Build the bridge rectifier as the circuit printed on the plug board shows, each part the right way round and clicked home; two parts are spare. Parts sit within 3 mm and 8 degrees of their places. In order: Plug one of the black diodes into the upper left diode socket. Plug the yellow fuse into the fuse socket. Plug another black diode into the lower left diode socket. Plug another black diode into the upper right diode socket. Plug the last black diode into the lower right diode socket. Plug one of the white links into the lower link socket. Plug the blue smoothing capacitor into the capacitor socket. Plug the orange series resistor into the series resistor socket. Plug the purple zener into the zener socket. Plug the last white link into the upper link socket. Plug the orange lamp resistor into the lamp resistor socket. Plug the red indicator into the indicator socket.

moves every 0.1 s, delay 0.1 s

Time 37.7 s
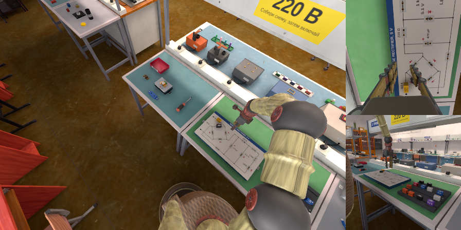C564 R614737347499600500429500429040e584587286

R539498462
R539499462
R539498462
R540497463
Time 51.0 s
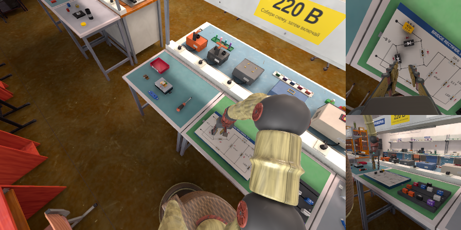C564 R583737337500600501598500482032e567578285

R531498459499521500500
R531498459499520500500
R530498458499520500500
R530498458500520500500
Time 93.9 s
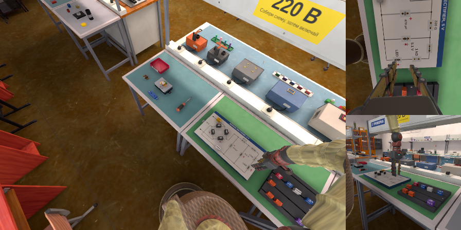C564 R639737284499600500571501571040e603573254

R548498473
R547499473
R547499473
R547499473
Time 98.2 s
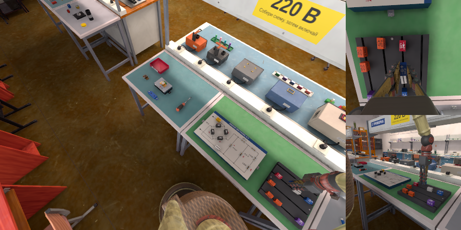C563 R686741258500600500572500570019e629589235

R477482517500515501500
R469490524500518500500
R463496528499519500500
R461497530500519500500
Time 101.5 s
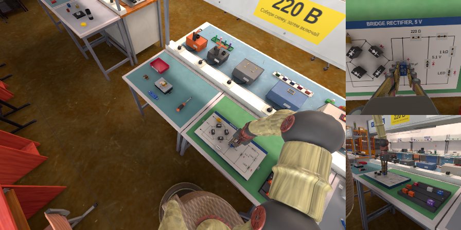C564 R607745319500600500571500429019e585583277

hold
hold
R500500498
R500502498
R500505498
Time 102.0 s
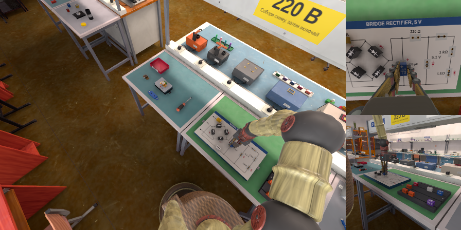C564 R608746319500600500571500429019e585583277

R500506499
R500507499
R500510498
R500512497
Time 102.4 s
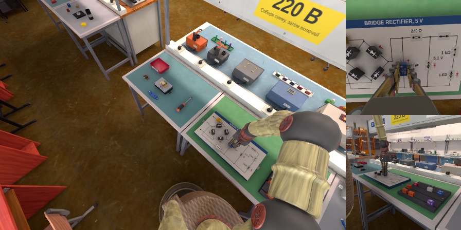C564 R608748320500600500571500429019e586585278

R500512496
R499512496
R499513496
R499511496
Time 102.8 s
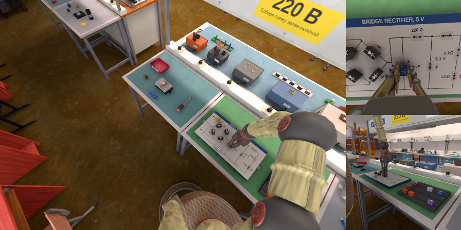C563 R608751320500600501571501429019e587588280

hold
hold
R500505497
R500499497
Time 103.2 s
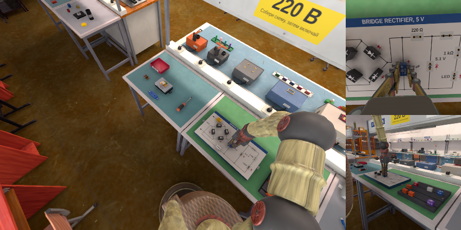C563 R609751321500600501571501429019e588588281

R500497498
R500496498
hold
hold
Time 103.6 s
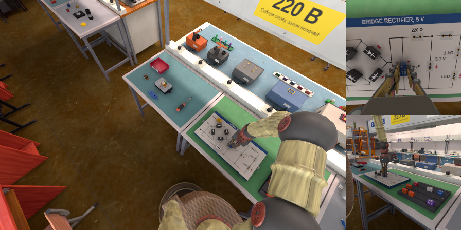C564 R608751319500600500571500429019e586587279

R500498498500500500513
R500500498
R500501498
hold
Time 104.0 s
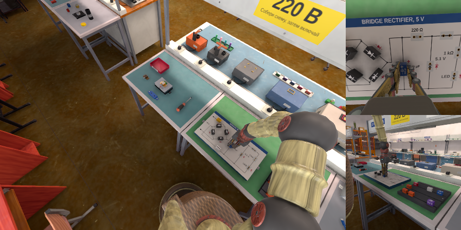C564 R608751319499600500571501429019e587587279

hold
hold
hold
hold
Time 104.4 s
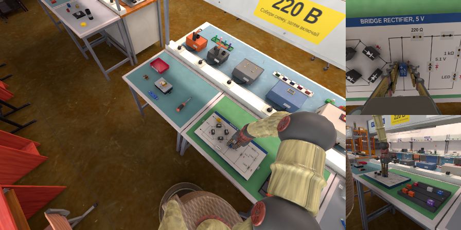C564 R608752319500600500571500429032e586588279

hold
hold
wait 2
R499492498
R499484498
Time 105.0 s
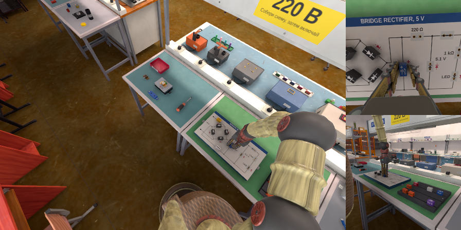C564 R608751319500600500571500429032e586588279

R501473497500498500500
R503467495500495500508
R509470489500490500500
R515478483500485500500
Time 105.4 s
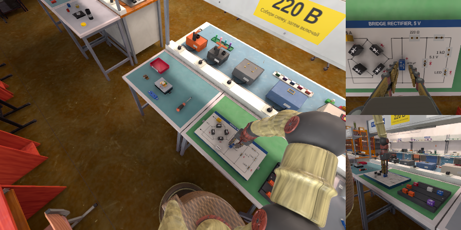C564 R608741318500600500574500433032e585580275

R520488475500482500500
R524495472500481500500
R525499469500481500500
R526498469500481500500
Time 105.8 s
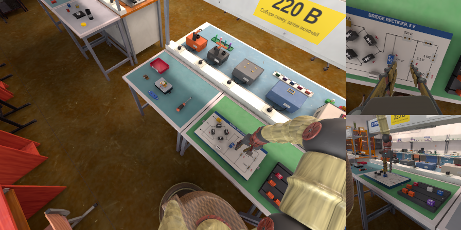C564 R617737308500600500589500454040e589575269

R526498468500480500500
R525498468499480500500
R525499468499481500500
R526498469500481499500
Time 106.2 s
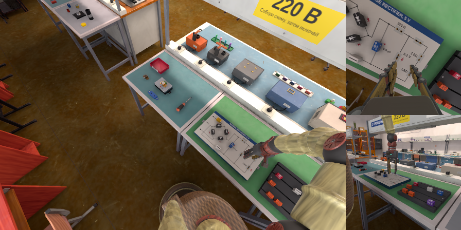C564 R628737296499600500598501481040e597574261

R526498469500481499500
R526498469500481499500
R526499469500481500500
R526499469500481500500
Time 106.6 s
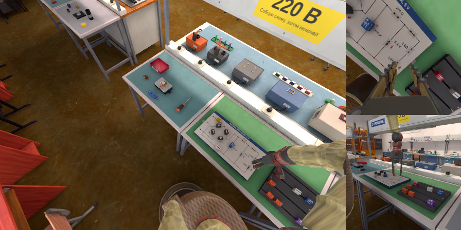C564 R639737283500600500600500508040e604574254

R526498469500481500500
R526498469500481499500
R526499469500481499500
R525502469500481499500
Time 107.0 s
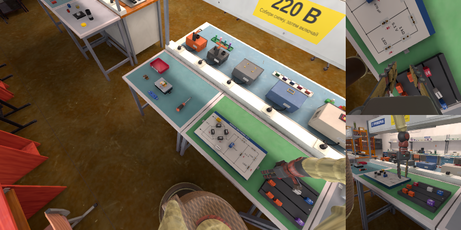C564 R651737271500600500594500535040e610574246

R522506472500481500500
R518510477499481500500
R513511485499484499500
R507510491500488499500
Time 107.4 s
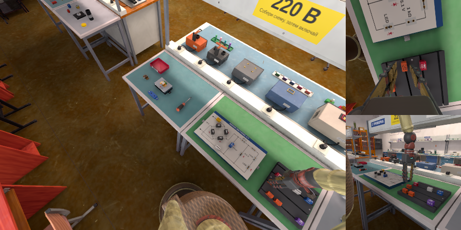C563 R660740261499600500581501559040e617578240

R502507496500493499500
R499503498
hold
R499499500500500500500
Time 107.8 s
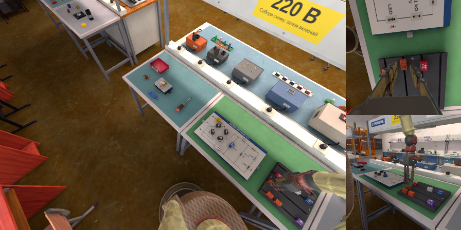C563 R661743259500600500575500566040e619580238

hold
hold
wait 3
R498499500
hold
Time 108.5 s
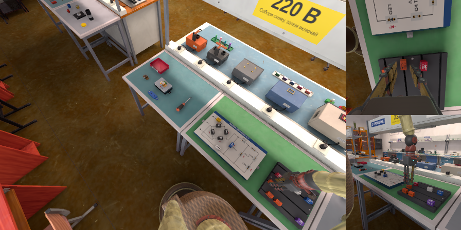C563 R661743259500600500575500566040e619581239

hold
hold
R499503499
R499509499
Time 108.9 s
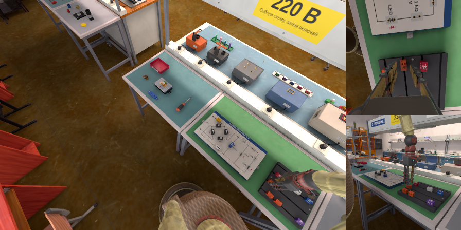C563 R661744260500600500575500566040e619581239

R499515500
R499516500500499500460
R499512500
R499507499
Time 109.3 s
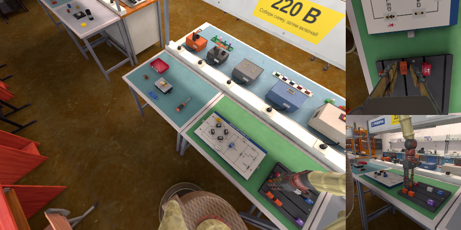C563 R660750260499600500575501567040e621585240

hold
hold
hold
hold
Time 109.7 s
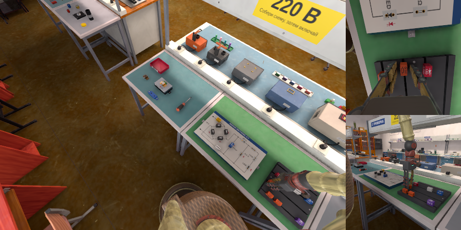C563 R661752260500600500575500567040e622587240

hold
hold
hold
hold
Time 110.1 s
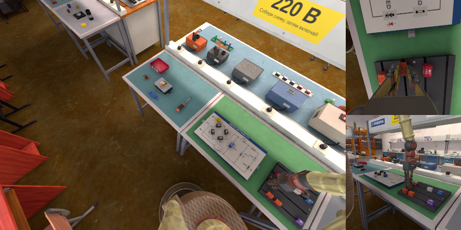C563 R661752260500600500575500567020e622587240

R499493500
R499486500
R500474500500501500500
R500466500500502500500
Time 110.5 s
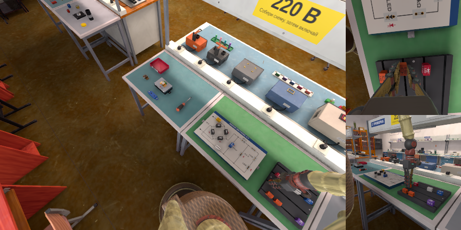C564 R660748260500600500575500567019e621585240

R499465502500506500500
R497472504500511500500
R496482509500516500500
R494490512500519501500
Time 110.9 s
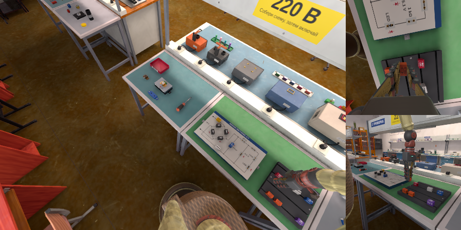C563 R660736261501600500582499558019e616575238

R493496514500520501500
R493498516500520500500
R492499516500520500500
R492499516500520500500
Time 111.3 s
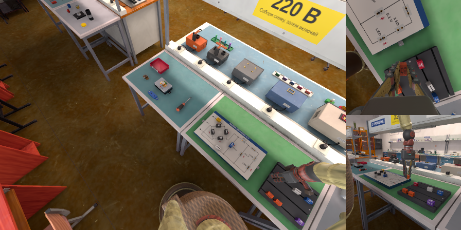C563 R657735268500600500595500532019e613574241

R493498515500520500500
R493498515500520500500
R493498516500520500500
R493499516500520500500
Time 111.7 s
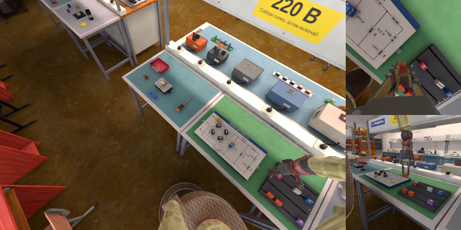C564 R654735274500600499600500503019e611574245

R493499516501519500500
R493498515501519500500
R493498515500520500500
R493498515500520500500
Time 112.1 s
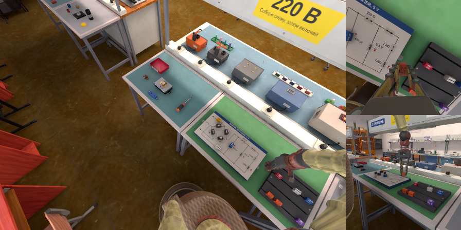C564 R651735281500600500597500475019e609575249

R492499515500520500500
R492498515500520500500
R493498515500520500500
R493498515501520500500
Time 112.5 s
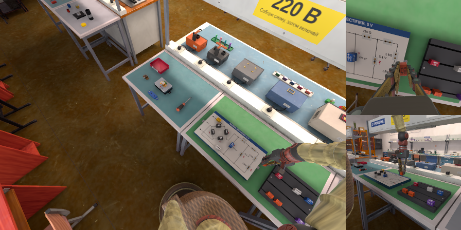C564 R648734288500600500585500448019e607576253

R493499515501520500500
R493499515500520500500
R493498515500519500500
R493498515500519500500
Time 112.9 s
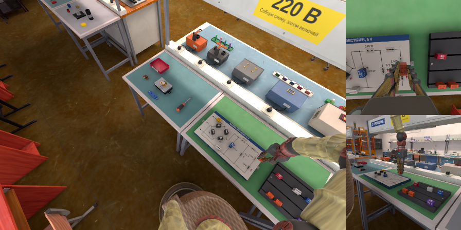C564 R646735295500600500567500426019e605576257

R493498516500520500500
R493498515500520500500
R493498515501520500500
R492499515501520500500
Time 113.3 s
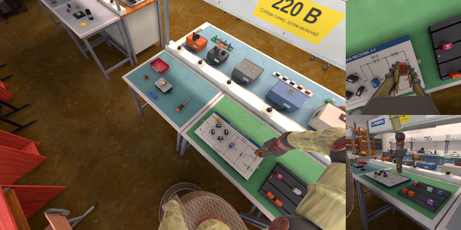C564 R643734302500600500543500410019e603577261

R492499515500520500500
R493498515500520500500
R494498515500520499500
R493498516500520500500
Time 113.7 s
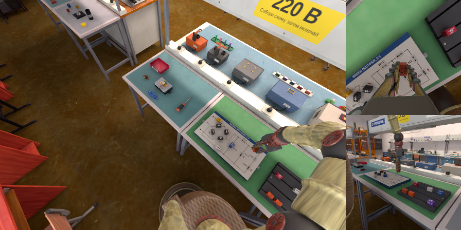C564 R640735309500600500515500401019e601578264

R492498515500519500500
R493498515501520500500
R493498515501520500500
R493498516500520500500
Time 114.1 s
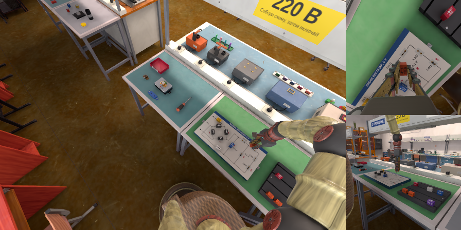C564 R637735316500600500486500401019e598580268

R493498515500520500500
R493499515500520500500
R493500515501520500500
R493503514500519500500
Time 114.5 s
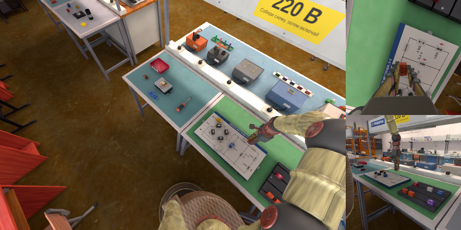C564 R634735322500600500458500409019e596581271

R494509512500519500500
R496516509500519499500
R497519505501516499500
R498518501501511500500
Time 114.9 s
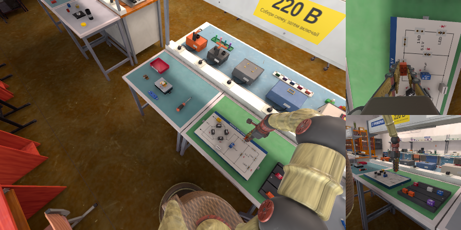C564 R632740328500600499435500424019e596586275

R499509499501506500500
hold
R500497499
hold
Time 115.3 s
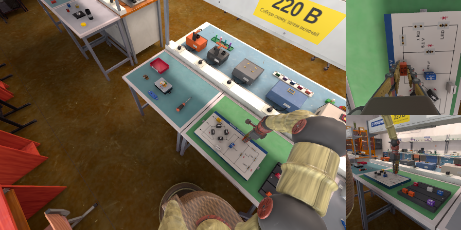C564 R631744328500600500430500429019e596590277

hold
hold
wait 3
R500500498
R500502498
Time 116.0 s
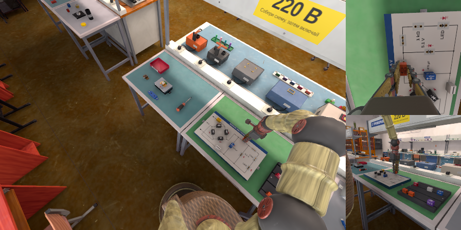C564 R631744328500600500430500429019e596590277

R500501499500501500500
R500499499
R500498499500500500500
hold
hold
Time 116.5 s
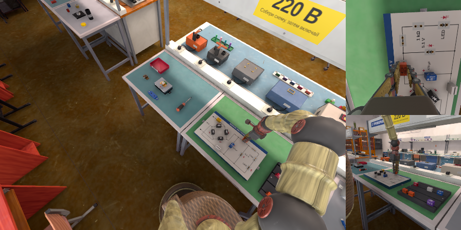C564 R632745328500600500429500429019e597590277

R500500498
R499502497
R499504497
R499505497
R499508498
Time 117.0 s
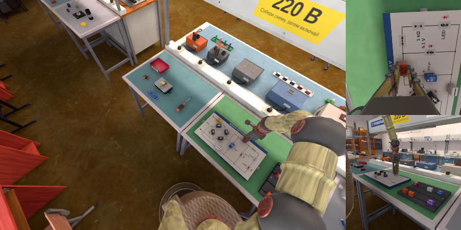C564 R631746327500600500429500429019e597591277

R499509498
R499511497
R499512497
R498514496
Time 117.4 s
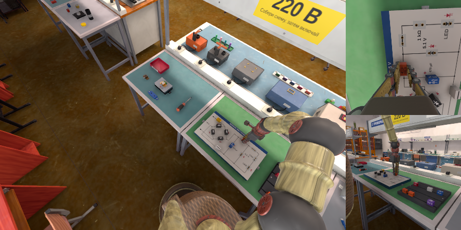C564 R632749328500600500429500429019e598594279

R498514496
R498513496
hold
hold
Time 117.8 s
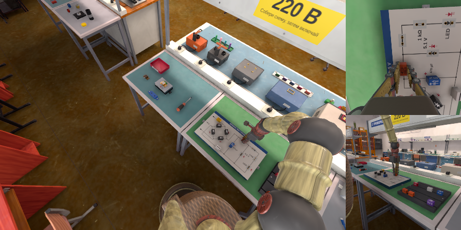C563 R633751329501600501429501429019e599595280

R499506497
R499500498
R500497498
R500496498
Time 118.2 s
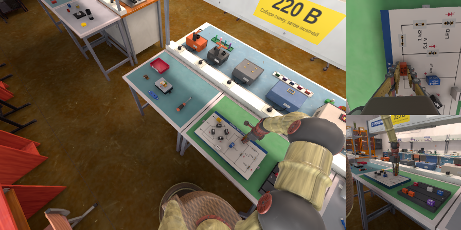C564 R632750328500600500429500429019e598595279

hold
hold
R500498499500500500513
R500500499
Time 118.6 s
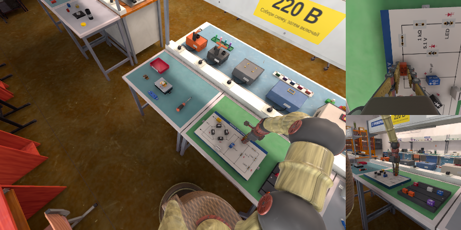C564 R632750327500600500429500429019e598594278

hold
hold
hold
R499499498
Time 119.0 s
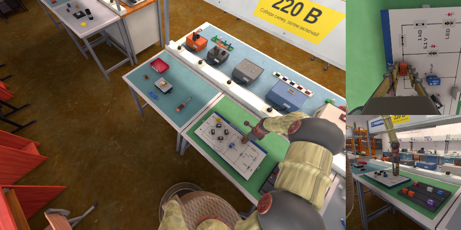C564 R632751328500600500429500429030e598595279

hold
hold
hold
hold
